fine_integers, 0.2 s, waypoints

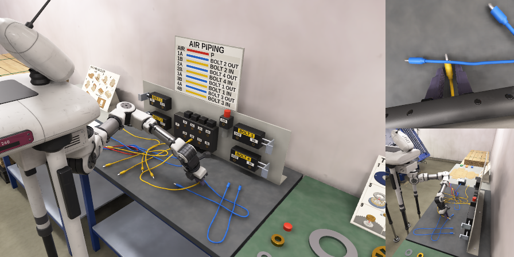R 713 -199 865, 43 -3 -90, -6 -100 0, 23. Base. Camera -150 -853 1705, 69 57 -46, 65 -76 4
71332,-19947,86519,30505,-992,6947,2284,0,0,0

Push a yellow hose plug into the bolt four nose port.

71434,-19869,86411,30549,-996,6816,0,19,0,-1
